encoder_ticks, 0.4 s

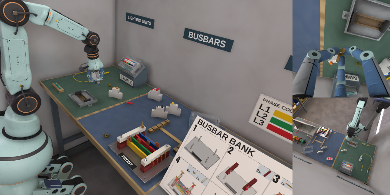R joints -2 -13 120 -2 54 -71, 344 4 140, 13 -2 -99, 28 96 2, 11, tips 0 -14 147, 11 6 146, -12 7 146. Torso joints 152. Base. Camera -172 -923 654, 61 61 -50, 74 -66 9
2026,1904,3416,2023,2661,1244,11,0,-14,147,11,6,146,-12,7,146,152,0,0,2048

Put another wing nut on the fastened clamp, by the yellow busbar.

2252,1840,3484,2099,2604,934,0,0,-2,140,1,-4,139,-4,-1,141,152,0,0,2048
